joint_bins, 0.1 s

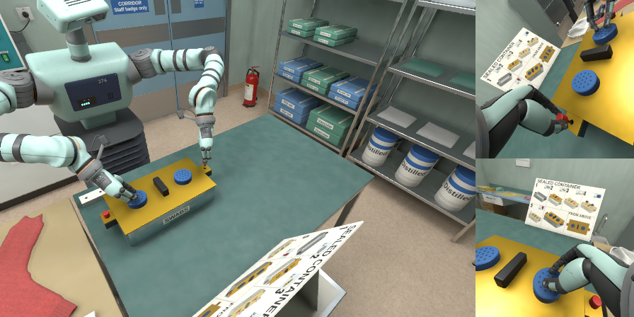R joints 95 60 -79 95 -119 48 -110, 636 -80 953, -1 57 -82, 100 -6 -5, 4, tips 13 28 105, 13 51 106, 5 37 62. L joints 103 65 -85 91 100 -58 45, 636 167 957, 1 0 -100, -90 43 -1, 5, tips 14 -26 105, 14 -49 106, 6 -38 53. Torso joints 175. Base. Camera 1175 -193 1517, -55 52 -65, 65 76 6

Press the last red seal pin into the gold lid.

128 128 128 128 128 128 128 12 128 128 128 128 128 128 128 128 128 128 128 128 128 128 128 128 0 128 128 128 128 128 128 128 128 128 128 128 128 128
